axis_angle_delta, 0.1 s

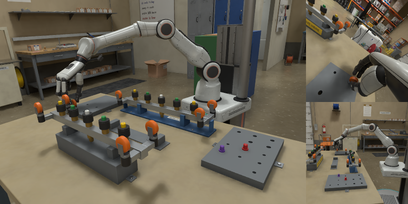R 794 -258 69, 7 1 -100, 97 22 7, 23, tips 21 45 177, 34 89 178, 9 89 177, -14 57 94, -30 56 85. Base. Camera 1085 815 402, -56 -76 -33, -79 61 -5

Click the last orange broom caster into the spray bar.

position: 0.0 0.0 0.0; rotation: -0.29 0.65 -0.70 0.2; gripper: 1.5; thumb: 0.0 0.5 0.0; index: 0.0 -0.4 0.0; middle: 0.0 -0.4 0.0; ring: 0.0 0.0 0.0; little: 0.0 0.0 0.0
base: 0.0 0.0 0.0
